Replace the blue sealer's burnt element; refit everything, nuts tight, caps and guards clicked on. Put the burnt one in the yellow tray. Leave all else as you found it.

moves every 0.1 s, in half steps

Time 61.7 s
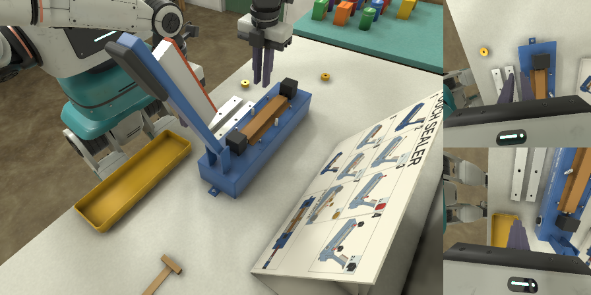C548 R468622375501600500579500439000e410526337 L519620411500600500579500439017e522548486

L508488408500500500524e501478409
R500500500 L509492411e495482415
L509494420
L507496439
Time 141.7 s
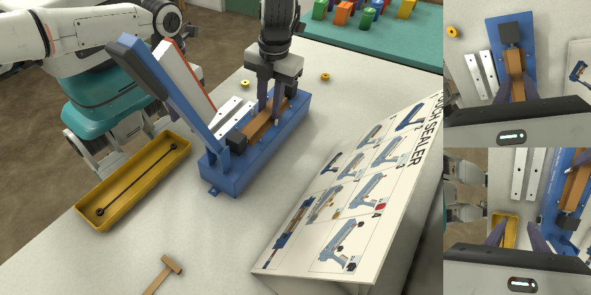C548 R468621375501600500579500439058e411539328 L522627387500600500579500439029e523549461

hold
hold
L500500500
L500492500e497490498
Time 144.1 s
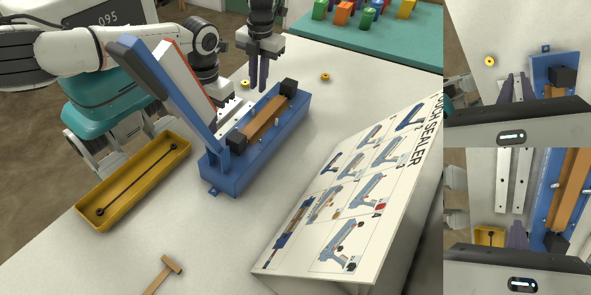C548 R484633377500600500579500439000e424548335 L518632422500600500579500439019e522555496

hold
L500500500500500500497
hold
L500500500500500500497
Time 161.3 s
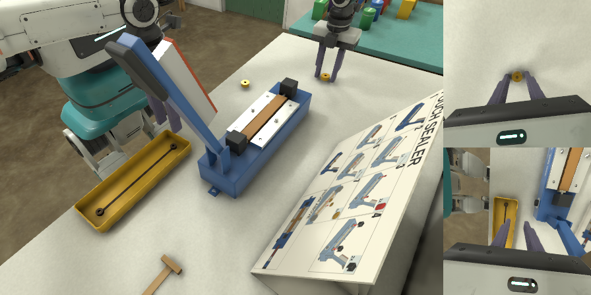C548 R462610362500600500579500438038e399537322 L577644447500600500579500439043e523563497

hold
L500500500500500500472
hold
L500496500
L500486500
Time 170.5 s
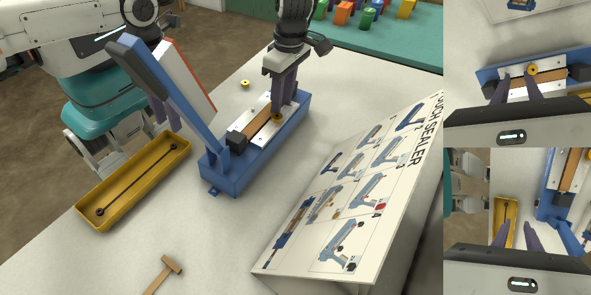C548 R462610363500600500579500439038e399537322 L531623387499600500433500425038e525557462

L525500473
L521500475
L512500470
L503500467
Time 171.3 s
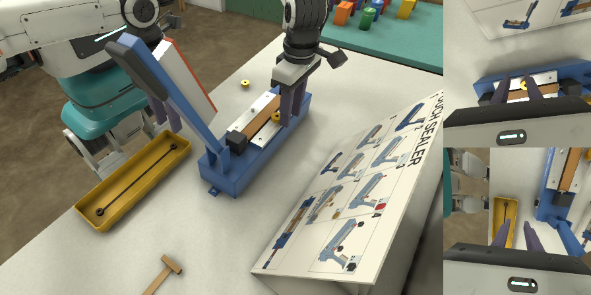C548 R462610362500600500579500438038e399537322 L533623376501600500434500425038e523558451

L462500511e501490510
L467500525
L475500527
L480500528
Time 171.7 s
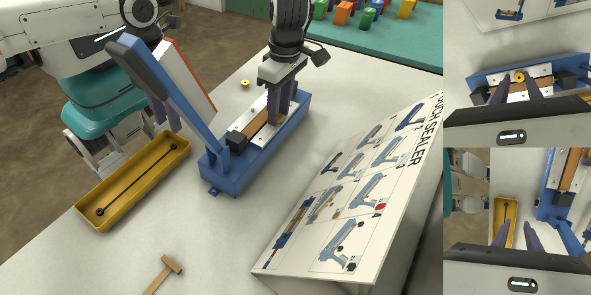C548 R462610362500600500579500438038e398537322 L526623379500600499434499425039e523557455

L487500532
L498500536
L512500536
L526500531
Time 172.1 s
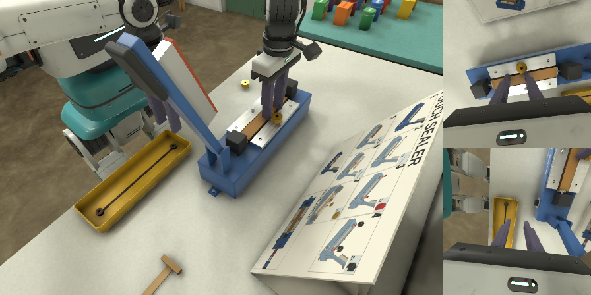C548 R461610362500600500579500438038e398537322 L524623385500600500433499426039e525557461

L531500518
L532500504
L535500490
L531500478
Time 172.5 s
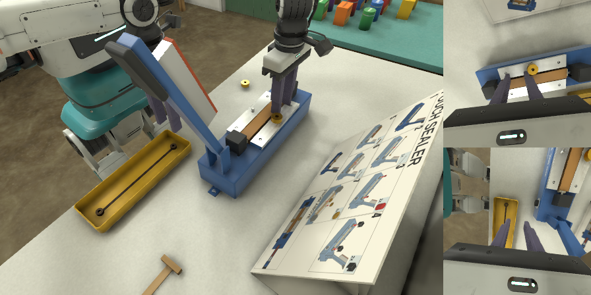C548 R462610363500600500579500439038e399537322 L531623387499600500433500425038e525558462

L524500474
L521500475
L513500468e493494468
L503500467
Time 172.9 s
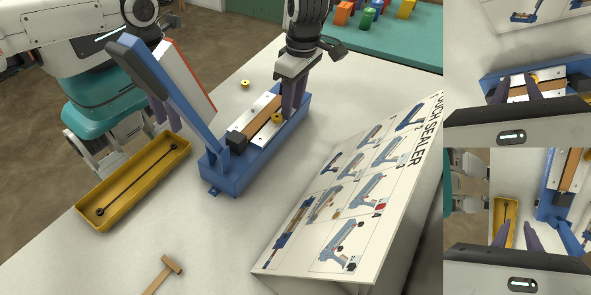C548 R462610363500600500579500439038e399537322 L536623382500600501434500425038e524558456

L486500467
L476500473
L468500484
L465500496
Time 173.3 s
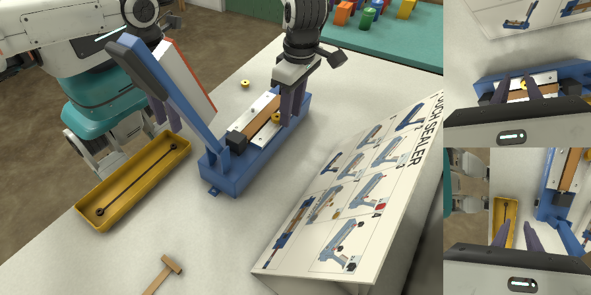C548 R462610362500600500579500438038e399537322 L533623376501600500434500425038e522557451

L462500511
L468500521
L479500513
L487500499502492501500
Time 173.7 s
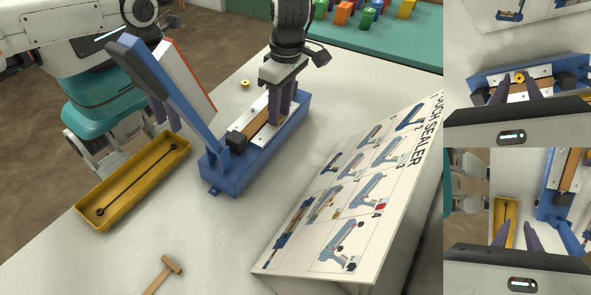C548 R462610363500600500579500439038e399537322 L527623378500600500434500425038e523557453

L491500495502454501500e496492495
L497500498500414500500e497488498
L500500500500394500500
L500500500500390500500
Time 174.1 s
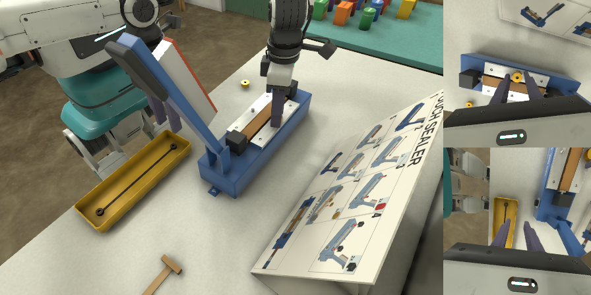C548 R462610362500600500579500439038e399537322 L526623377500600500483500401038e522556452

L499500502500390500500e497488501
L499500502500392500500
L500500500500392500500e497488498
L500500500500390500500
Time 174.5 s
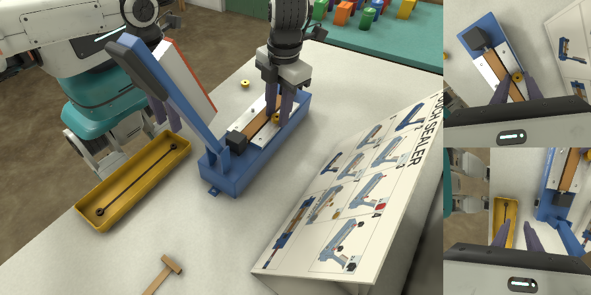C548 R462610362500600500579500438038e399537322 L526623377500600500562500422038e522553452

L500500500500390500500e497488498
L500500500500390500500
L501498498499390502500
L500500500499392502500e497488498
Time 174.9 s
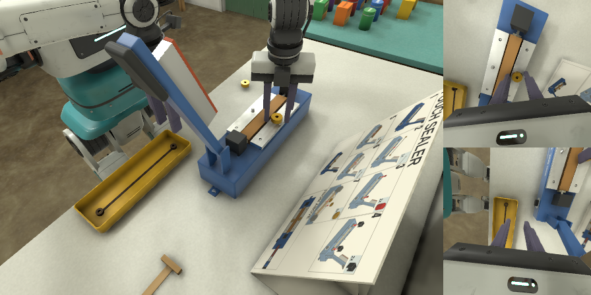C548 R462610362500600500579500438038e399537322 L526623377500600500600500494038e521552452

L502502501500392500500
L500500500500390500500e494484499
L500500500500390500500
L500500500500390500500
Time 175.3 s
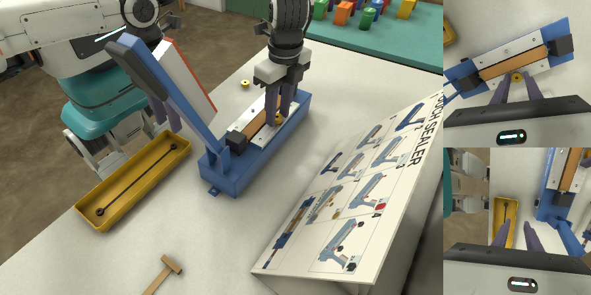C548 R462610362500600500579500439038e399537322 L526623377500600500571500570038e520548452

L500500500500392500500e495484497
L498500499500392500500
L498500499500390500500
L500500500500390500500e492484498
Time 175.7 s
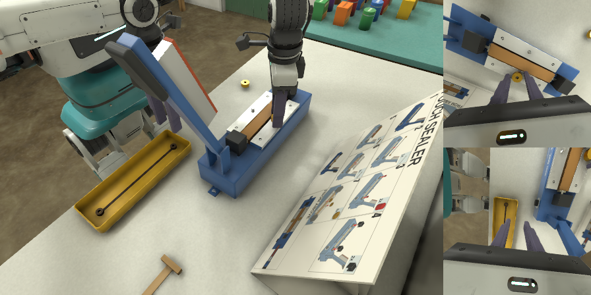C548 R462610362500600500579500438038e399536322 L526623377500600500496500600038e519545451

L502500501500390500500
L500498500500390500500e490482497
L500500500500392500500
L500500500500400500500e489480496
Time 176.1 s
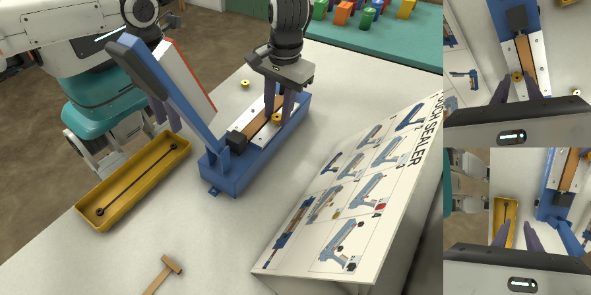C548 R462610362500600500579500439038e399537322 L526623377500600501423500564038e517542450

L500500500498436499500
hold
hold
L500500500500500500462
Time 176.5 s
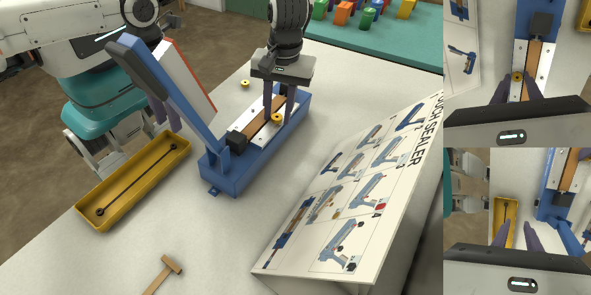C548 R462610362500600500579500439038e399537322 L526623377501600500408501539038e516539450

hold
hold
hold
hold
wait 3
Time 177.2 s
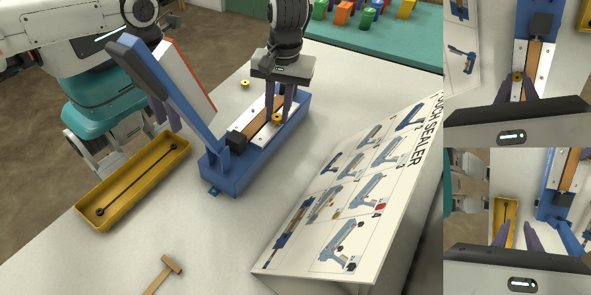C548 R462610362500600500579500438038e399537322 L526623377501600500408501539027e516540450

L500502500500546500500
L500502500500592500500
L500502500500608500500e510518503
L500502500502608501500
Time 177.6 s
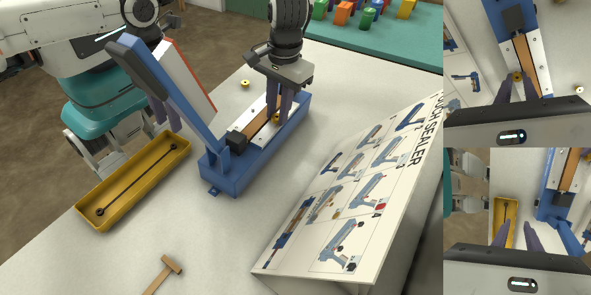C548 R462610362500600500579500438038e399537322 L526623377501600500442501582027e518542451

L500502500502608501500
L500502500502608501500e507516504
L499502502502608501500
L499502502502608501500e504512500
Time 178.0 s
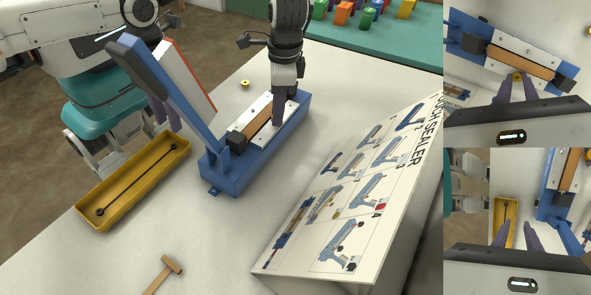C548 R462610362500600500579500438038e399537322 L526623377500600499521501598027e520546452

L499502502502608501500
L499502502502610501500
L499502502500610500500e504512500
L499502502500604500500
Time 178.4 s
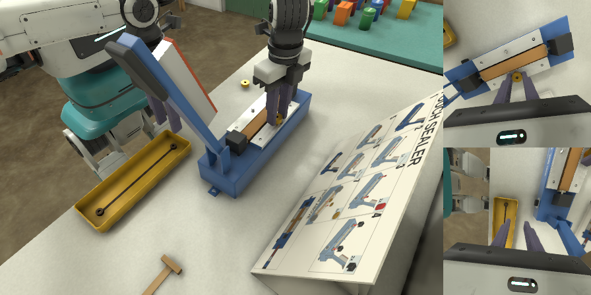C548 R462610362500600500579500438038e399537322 L526623377500600500585500552028e521549452

L500500500500566500500
L501500498500522500500
L501500498
hold
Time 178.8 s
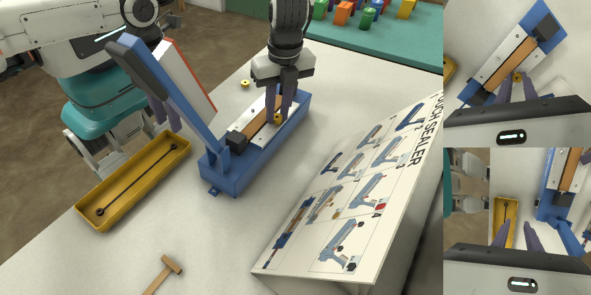C548 R462610362500600500579500438038e399537322 L526623377500600500597500525026e521550452

L501500498500506500500
L501500498500532500500
L500500500500562500500e502504501
L500500500500578500500
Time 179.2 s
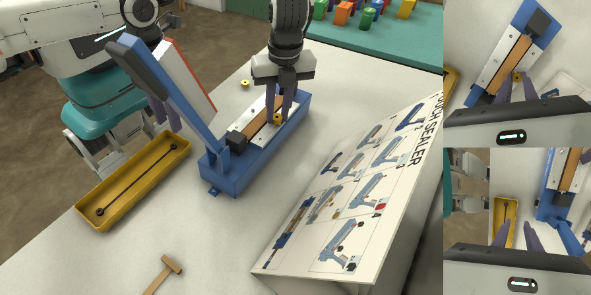C548 R462610362500600500579500438038e399537322 L526623377500600500600500503026e521551452

L500500500500578500500
L500500500500552500500
hold
hold
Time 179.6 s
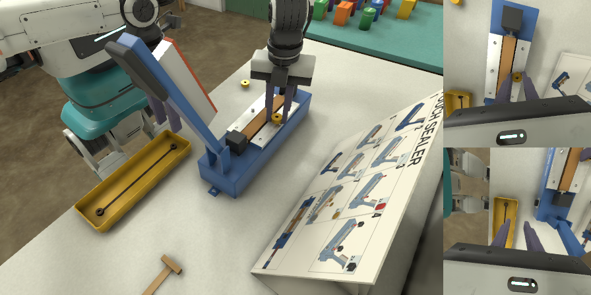C548 R462610362500600500579500438038e399537322 L526623377500600500595500469027e522552452

L500500500499506502516
hold
L500500500500504500500
hold
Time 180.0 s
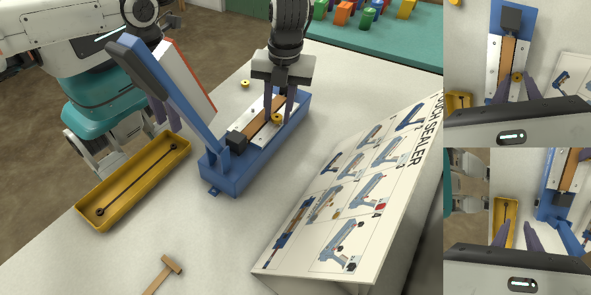C548 R462610362500600500579500438038e399537322 L526623377500600500595500467043e522553452

hold
hold
L500498500
L500488500
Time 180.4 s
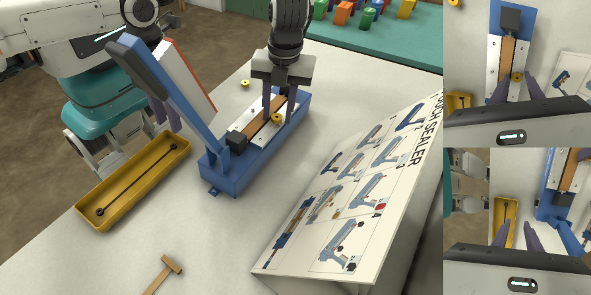C548 R462610362500600500579500438038e399537322 L526623377500600500594500467043e522553452

L499474502
L498468508e496480507
L495470520500502500500e500480521
L490482547500506500500e507488548
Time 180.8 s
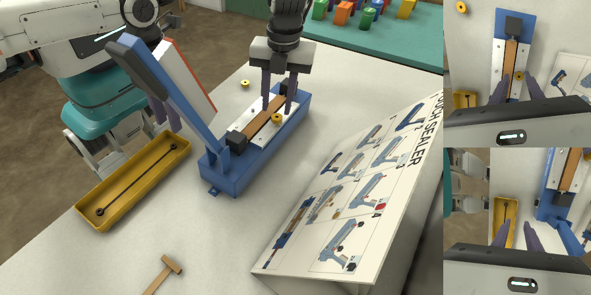C548 R462610362500600500579500438038e399537322 L525617381500600500594500465043e521549455

L484496574500510500500e513496574
L479506589500512500500e513502590
L477512597502514501500e510508593
L476516599502514501500e504514594
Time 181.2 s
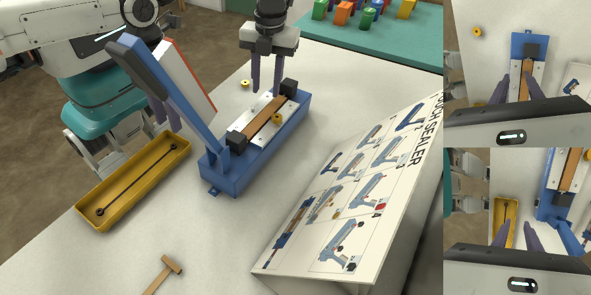C548 R462610362500600500579500438038e399537322 L520618401501600500590499456043e524549473

L476518599502514501500e499520596
L476520599502514501500e493524595
L478524600502512501500e486528598
L476526599502512501500
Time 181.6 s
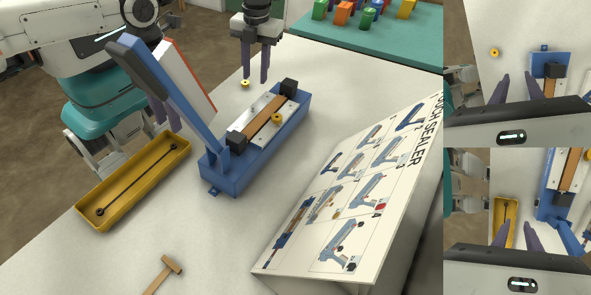C548 R462610362500600500579500438038e398537322 L515623423501600499585499448043e522555495

L478528596502514501500
L478532591502512501500
L480536580502510501500
L486532557502508501500
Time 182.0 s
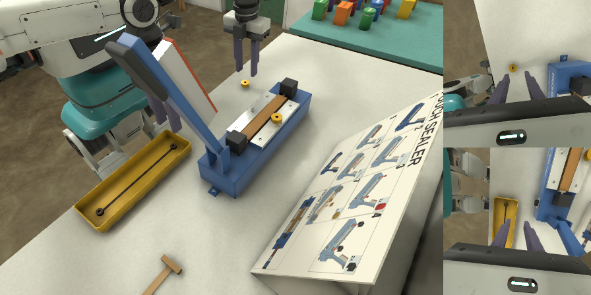C548 R462610363500600500579500438038e398537322 L510630441500600499580499440043e514564515

L494524531
L498514512502502501500
hold
hold
hold
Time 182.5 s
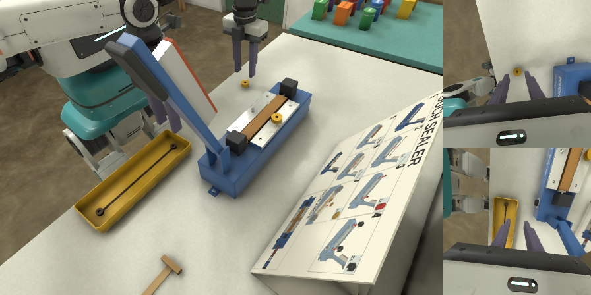C548 R462610362500600500579500438038e399537322 L510633444500600500579500439043e512567519

L501512498
L500526500
L498540499
L498546499
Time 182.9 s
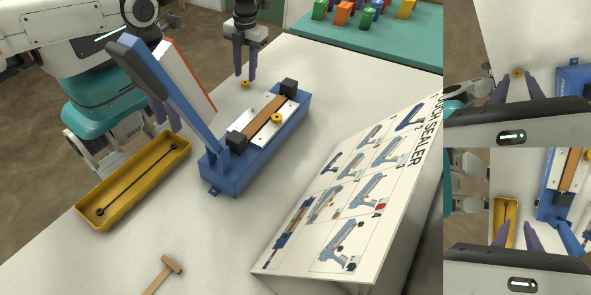C548 R462610362500600500579500438038e399537322 L510638444500600500579500439043e512568519

L500538500
L500524500
L500510500
L500504500
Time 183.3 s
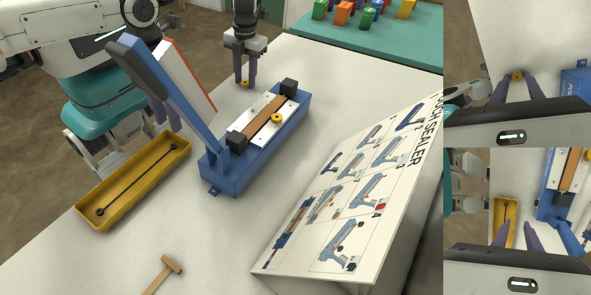C548 R462610362500600500579500439038e399537322 L510644444500600500579500439043e513569519

hold
L500500500502500501460
L500498500502500501460
L500498500500500500460
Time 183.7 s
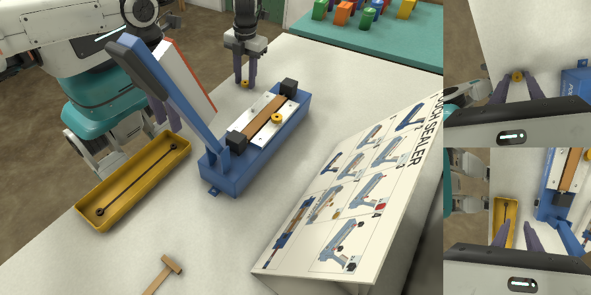C548 R462610362500600500579500438038e399537322 L509644444499600501579501439037e513569518

L500500500498500499463
hold
hold
L500498500
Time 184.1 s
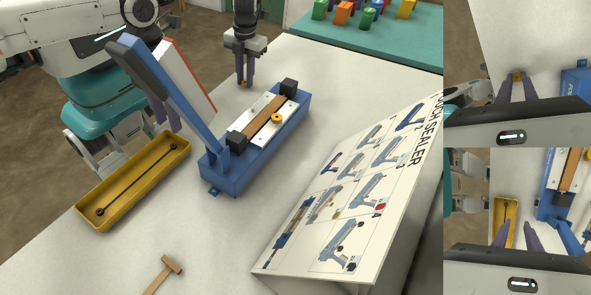C548 R462610362500600500579500438038e399537322 L510644444500600500579500439026e513569519

L500486500
L501472498
L500466500
L500468500
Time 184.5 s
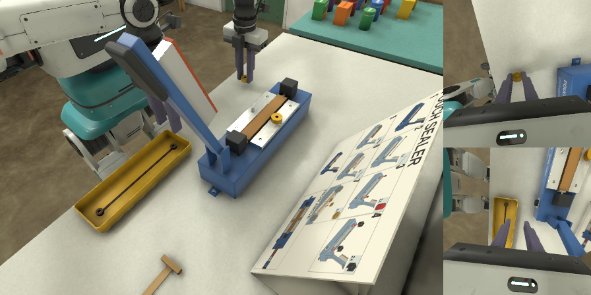C548 R462610362500600500579500438038e399537322 L510638444500600500579500439026e512568519

L500480500
hold
hold
hold
L499494493500488500500
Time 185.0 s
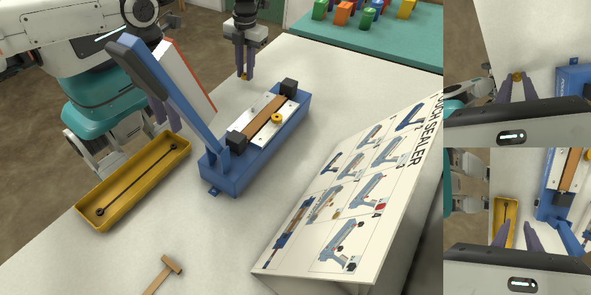C548 R462610362500600500579500438038e399537322 L510636444500600500579500439026e512568519

L500488484500472500500e510484483
L501482470502452501500e520474465
L503478458502432501500e526474455
L502478451500420500500e524470449
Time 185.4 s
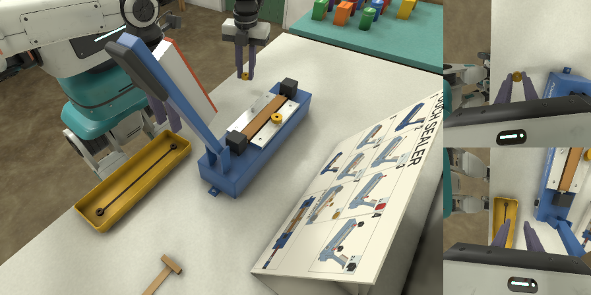C548 R462610362500600500579500438038e399537322 L510633437499600501596501470026e516563512

L502478448498414499500
L501478445498412499500
L501478445500412500500
L502478448500414500500
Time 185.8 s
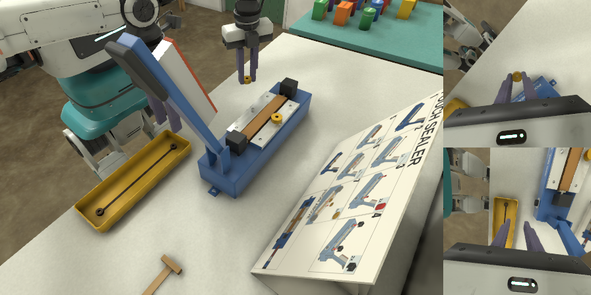C548 R462610362500600500579500439038e399537322 L510628426500600500593500536026e521557500

L502480448500414500500e509468448
L502480448499412502500
L503480446498412499500
L502482448498412499500
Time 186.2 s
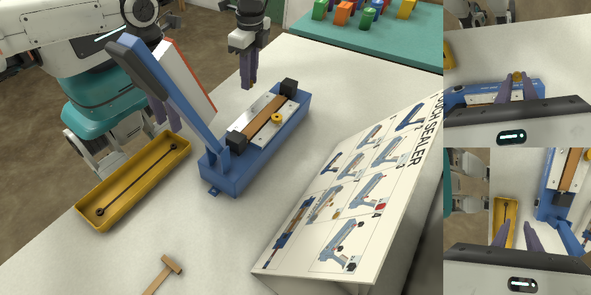C548 R462610362500600500579500438038e399537322 L511623414499600500551500586026e523551488

L500482447500412500500e499472449
L500482447500414500500e496470450
L503482446498414499500e494474450
L503484446498412499500e493478452
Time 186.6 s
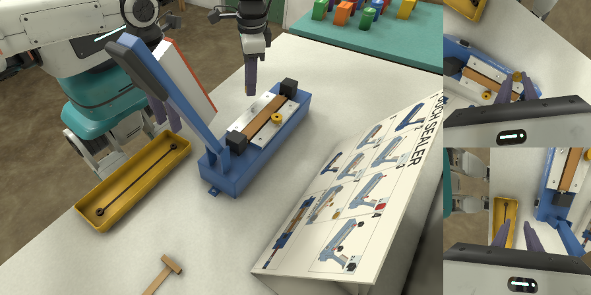C548 R462610362500600500579500438038e399537322 L511620404500600500495500600026e522545476

L502486448500414500500e491478451
L502488451498418499500e489480455
L501492454498424499500e489482459
L501498466498444499500
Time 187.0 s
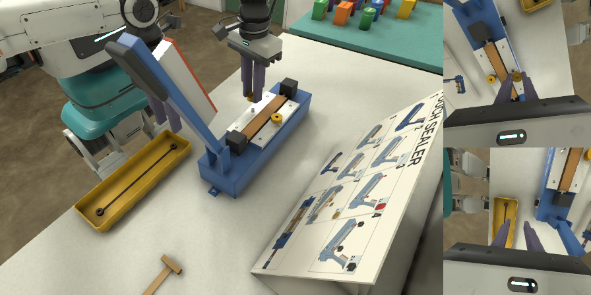C548 R462610362500600500579500439038e399537322 L511617391500600500431500572026e520541465

L500504479500464500500
L500504491500482500500
hold
hold
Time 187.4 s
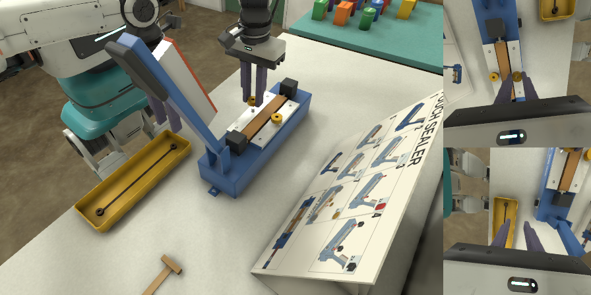C548 R462610362500600500579500439038e399537322 L512617388500600500420500560026e519540462

hold
L502506501
L502512501
L502516501
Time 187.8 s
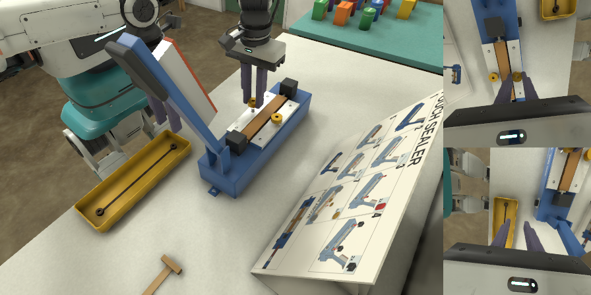C548 R462610362500600500579500438038e399537322 L512619388500600500420500560026e520541463

L500518500
L500518500
L500514500500508500500
L500508500500546500500
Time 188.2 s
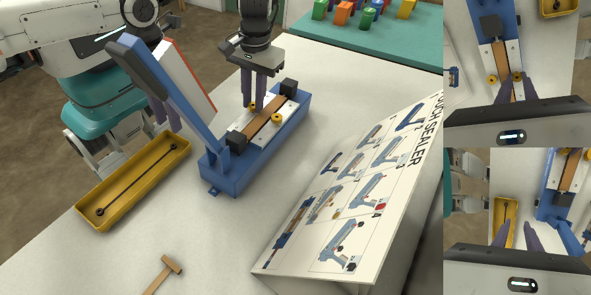C548 R462610362500600500579500438038e399537322 L512622388500600500421500562026e520542462

L500504500500588500500e506514501
L500504500500606500500
L500504500500610500500e506516501
L500504500499612502500
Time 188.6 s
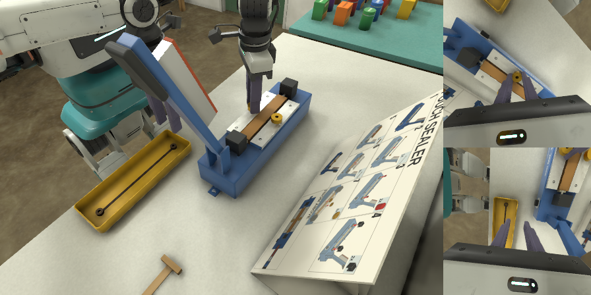C548 R462610362500600500579500438038e399537322 L512622388500600500494500600026e522546462

L500504500500612500500
L499504502500610500500e504514500
L499504502500610500500
L501504503500612500500
